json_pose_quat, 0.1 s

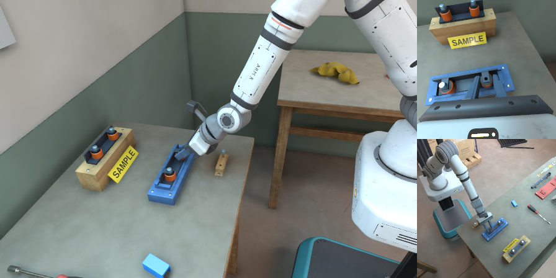R 651 168 58, 71 5 -71, 8 -100 0, 29. Camera 289 716 599, 35 -71 -61, -91 -42 -4
{"arm": {"position": [0.651, 0.168, 0.058], "rotation": [0.014, -0.923, -0.036, -0.384], "gripper": 0.029}}

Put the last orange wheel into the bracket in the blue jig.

{"arm": {"rotation": [0.014, -0.922, -0.036, -0.384], "gripper": 0.043}}
